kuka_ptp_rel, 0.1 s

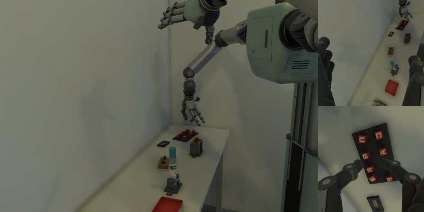R joints 39 88 -83 91 -47 -13 -39, 294 -647 111, -2 -20 -98, -65 74 -14, 25, tips 0 -22 144, 23 102 129, 0 20 146, -23 101 131. L joints 43 78 -7 122 -59 42 144, 449 203 654, 22 -88 -41, -90 -3 -43, 126, tips 0 76 145, 23 -74 147, 0 -74 147, -23 -74 147. Torso joints 880. Base. Camera 590 1037 636, -6 -97 -25, -100 7 -3

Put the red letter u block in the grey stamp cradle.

R: PTP_REL {A1 1.31, A2 -3.59, A3 0.59, A4 -7.01, A5 -4.80, A6 1.56, A7 -1.95}
R: GRIP(25.2)
L: PTP_REL {A1 -0.11, A2 0.05, A3 0.12, A4 0.05, A5 0.06, A6 0.03, A7 0.04}
